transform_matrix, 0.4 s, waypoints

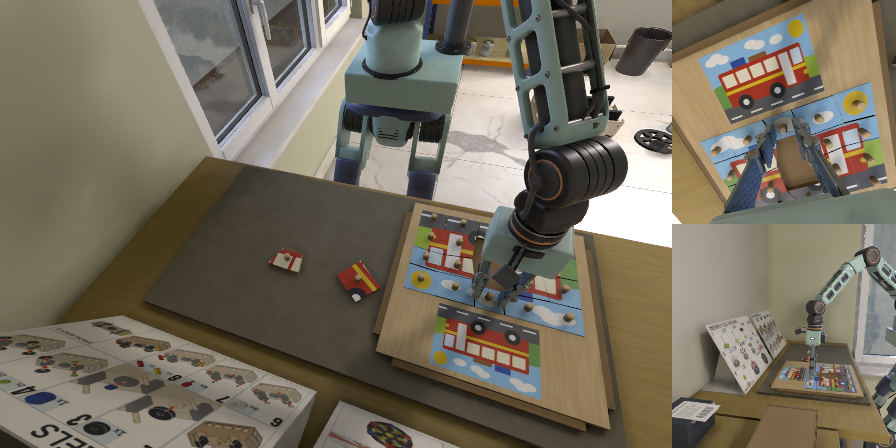R 515 296 49, 1 1 -100, -10 -99 -1, 31. Base. Camera 825 151 576, -57 -25 -78, -32 94 -7
matrix: 0.995 -0.104 0.008 0.515 -0.104 -0.995 0.011 0.296 0.007 -0.012 -1.000 0.049; gripper: 0.031
base: 0.000 0.000 0.000

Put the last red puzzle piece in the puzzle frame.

matrix: 0.995 -0.095 0.010 0.515 -0.095 -0.995 0.012 0.295 0.009 -0.013 -1.000 0.058; gripper: 0.030
base: 0.001 0.000 0.001
